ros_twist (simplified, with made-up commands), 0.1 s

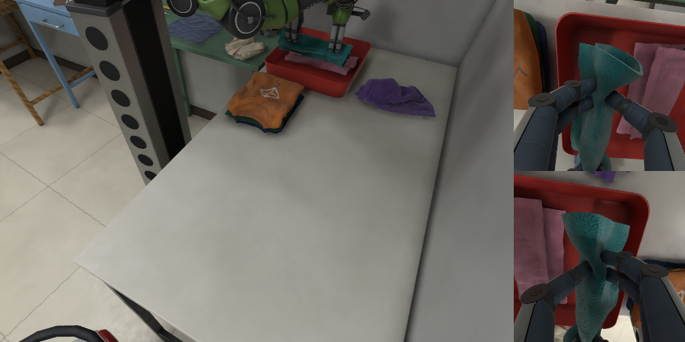R 463 299 153, 0 0 -100, 4 -100 0, 8, tips 0 -15 145, 12 9 147, -12 10 146. L 314 328 153, 0 0 -100, 17 98 0, 9, tips 0 15 144, 12 -11 146, -12 -12 146. Base. Camera 509 -736 659, -20 62 -76, 95 30 0

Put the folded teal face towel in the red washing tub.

right_twist: {linear: {x: 0.000, y: 0.000, z: 0.000}, angular: {x: 0.00, y: 0.00, z: 0.00}}
right_gripper: {position: 0.000}
right_thumb: {thumb_x: 0.000, thumb_y: 0.000, thumb_z: 0.000}
right_index: {index_x: 0.000, index_y: 0.000, index_z: 0.000}
right_middle: {middle_x: 0.000, middle_y: 0.000, middle_z: 0.000}
left_twist: {linear: {x: 0.000, y: 0.000, z: 0.000}, angular: {x: 0.00, y: 0.00, z: 0.00}}
left_gripper: {position: 0.000}
left_thumb: {thumb_x: 0.000, thumb_y: 0.000, thumb_z: 0.000}
left_index: {index_x: 0.000, index_y: 0.000, index_z: 0.000}
left_middle: {middle_x: 0.000, middle_y: 0.000, middle_z: 0.000}
cmd_vel: {linear: {x: 0.000, y: 0.000}, angular: {z: 0.00}}
